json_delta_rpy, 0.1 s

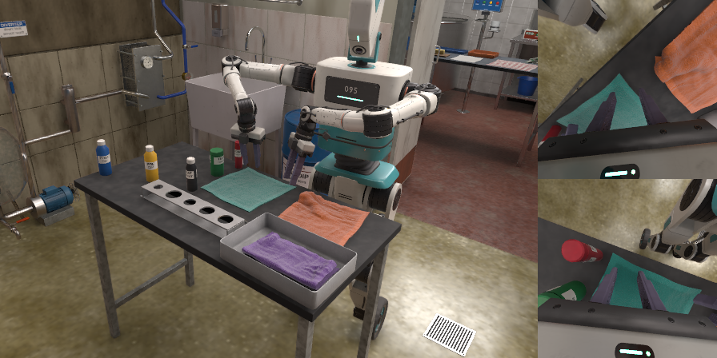R 268 -341 55, -23 -2 -97, -9 100 1, 44. L 302 -143 54, 21 -16 -97, 62 78 1, 50. Base. Camera 1604 548 791, -77 -46 -45, -53 85 3

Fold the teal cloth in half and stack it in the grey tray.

{"right": {"position": {"x": -2.6, "y": -2.5, "z": -0.7}}, "left": {"position": {"x": -2.6, "y": -2.1, "z": -0.2}, "rotation": {"roll": -0.2, "pitch": 0.2, "yaw": -0.3}}}
